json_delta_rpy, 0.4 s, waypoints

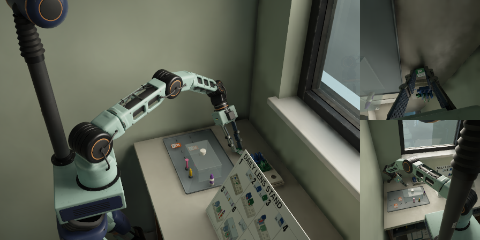R 649 213 31, 19 -51 -84, 93 36 0, 28. Base. Camera 63 -978 1110, 22 79 -58, 96 -29 -4

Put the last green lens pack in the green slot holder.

{"arm": {"position": {"x": -1.9, "y": -25.4, "z": 77.4}, "rotation": {"roll": 12.7, "pitch": 4.7, "yaw": -16.3}, "grip": 0.15}, "base": {"forward": -0.1, "left": 0.0, "turn_left": 0.0}}
